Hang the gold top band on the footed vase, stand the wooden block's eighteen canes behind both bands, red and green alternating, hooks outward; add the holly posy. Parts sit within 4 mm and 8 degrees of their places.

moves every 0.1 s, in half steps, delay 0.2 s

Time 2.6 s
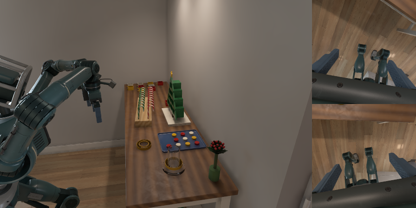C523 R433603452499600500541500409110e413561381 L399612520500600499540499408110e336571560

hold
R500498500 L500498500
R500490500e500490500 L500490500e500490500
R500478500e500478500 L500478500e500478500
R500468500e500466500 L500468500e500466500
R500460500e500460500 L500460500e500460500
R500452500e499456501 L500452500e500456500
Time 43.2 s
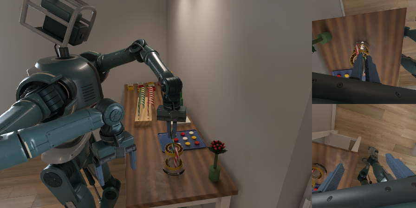C523 R468613370500600500420500440096e409561325 L513616424500600500402500520008e482539489

L501572501
L500566500e510550496
L500552500e508544500
L501538501e507536499
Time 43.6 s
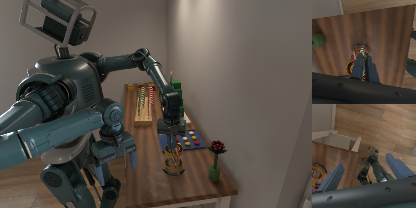C523 R468613370500600500420500440096e409561325 L513631424500600500402500520008e485549489

L501524501e503518497
L500512500500502500503
hold
hold
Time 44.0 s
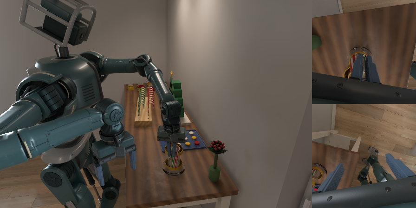C523 R468613370500600500420500440096e409561325 L514637424500600500402500520010e486554489

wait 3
L500492500
L500482500
L500460503
L497442508500508500500
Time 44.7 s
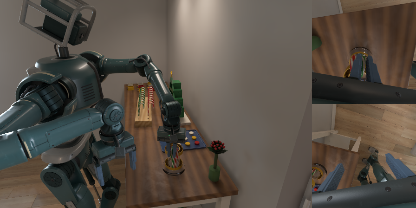C523 R468613370500600500420500440096e409561325 L513636424500600500402500521011e486553489

L496438530500528500500
L492450554500552503503
L489472585500578503500
L483492605500598503500
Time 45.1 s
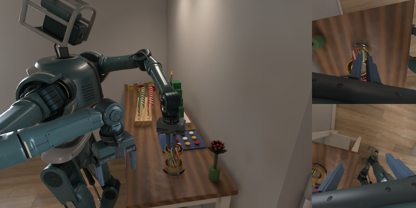C523 R468613370500600500420500440096e409561325 L513625428500600500406500533011e487545497

L482502615500608500500
L480502616499610501500
L480502616500610503500
L480502616501610501500
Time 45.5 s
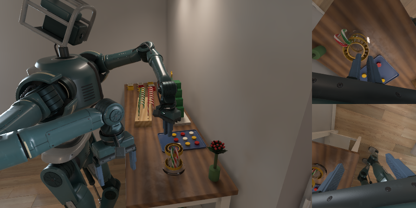C523 R468613370500600500420500440096e409561325 L510623450500600499449500586014e489541521

L482502615501612501503
L480502616500612503500
L482502617500610503500
L482504617499610501500e448508603
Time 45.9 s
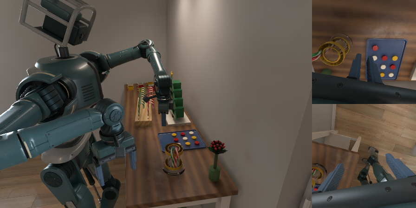C523 R468613370500600500420500440096e409561325 L506623474499600500526500597017e484543545

L482502615499612501500
L482502615500612503503
L482502615501612501500
L482504615499610501500
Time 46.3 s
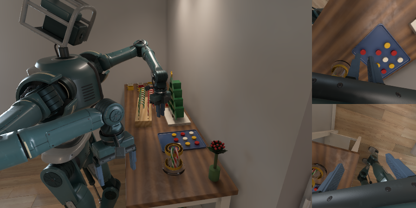C523 R468613370500600500420500440096e409561325 L503624498498600499587502549020e472545566

L482502615499610501500e415518574
L483502613499608501500
L482502609499606501500
L482502609499606501503
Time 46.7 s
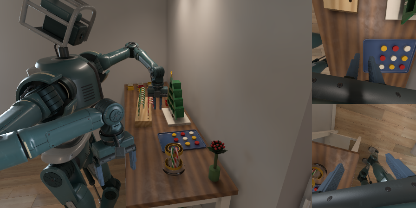C523 R468613370500600500420500440096e409561325 L499624523498600500596502474020e454550582

L483502607499606501500
L485502606499602501500
L486506596500592503500
L486512582500580503500
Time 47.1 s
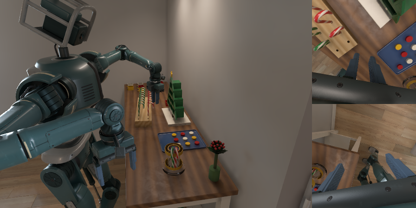C523 R468613370500600500420500440096e409561325 L496625545498600499553501415023e436557591

L490518555499556501500
L496518530500530500500
L500512511500512500500
hold
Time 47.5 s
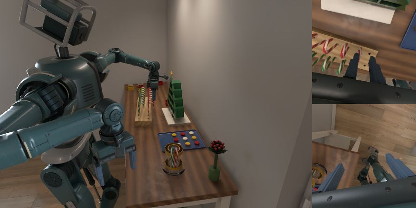C523 R468613370500600500420500440096e409561325 L493627560497600499507499400023e428560593

hold
hold
hold
L499506499
L501514499
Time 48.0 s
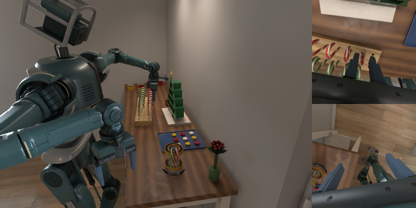C523 R468613370500600500420500440096e409561325 L493628561497600499504500400023e428560593

L501526499
L501534499
L500538500
L500536500
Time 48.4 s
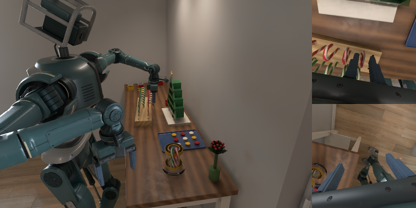C523 R468613370500600500420500440096e409561325 L494633561497600499504500400023e429561593

L500528500
L500518500500500500485
L500508500
hold
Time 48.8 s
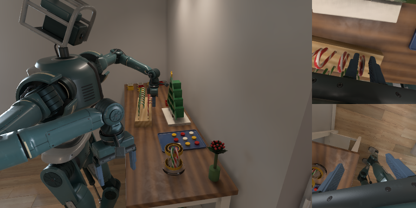C523 R468613370500600500420500440096e409561325 L494639561497600499504500400018e431561593

hold
L500500500500500500497
hold
L500498500
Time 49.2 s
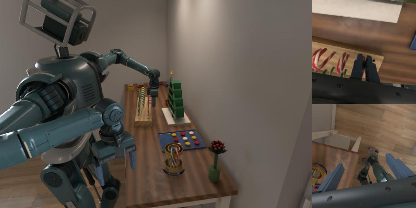C523 R468613370500600500420500440096e409561325 L494639561497600499504500400008e431561593

L500490500
L500476500
L501450499
L501424493
L501400479
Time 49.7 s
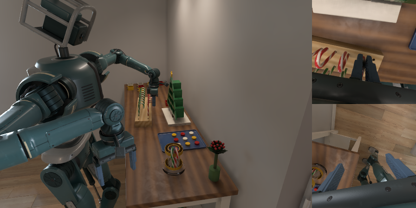C523 R468613370500600500420500440096e409561325 L494636561497600499504500400008e430561593

L503386463
L506380446500498500500
L506384435500494500500
L507404422500478500500
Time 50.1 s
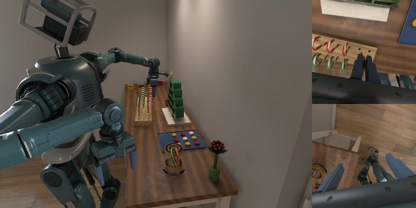C523 R468613370500600500420500440096e409561325 L494615555497600499504499400008e431558593

L508428412500456500500e558450476
L511460401503426500500
L513484397503404500500
L513498391501394499500
